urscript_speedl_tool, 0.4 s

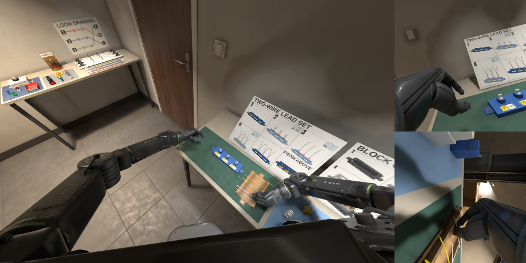R 271 678 158, -62 68 39, -56 -3 -83, 0, tips 13 35 105, 14 46 105, 5 37 61, -8 33 54, -18 33 49. L 19 601 437, 69 73 0, -51 48 -71, 8, tips 13 -24 105, 13 -54 105, 5 -37 62, -8 -34 55, -18 -33 50. Base. Camera 696, 0 77 63, 100 0 0

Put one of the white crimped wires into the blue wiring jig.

speedl(in_tool([-0.016, 0.000, -0.016, 0.00, 0.00, 0.00]), a=5) # right
rq_move(255) # right
set_thumb([0.000, 0.000, 0.000]) # right
set_index([0.000, 0.000, 0.000]) # right
set_middle([0.000, 0.000, 0.000]) # right
set_ring([0.000, 0.000, 0.000]) # right
set_little([0.000, 0.000, 0.000]) # right
speedl(in_tool([0.000, 0.000, 0.000, 0.00, 0.00, 0.00]), a=5) # left
rq_move(228) # left
set_thumb([0.000, 0.000, 0.000]) # left
set_index([0.000, 0.000, 0.000]) # left
set_middle([0.000, 0.000, 0.000]) # left
set_ring([0.000, 0.000, 0.000]) # left
set_little([0.000, 0.000, 0.000]) # left
set_base([0.000, 0.000, 0.000])
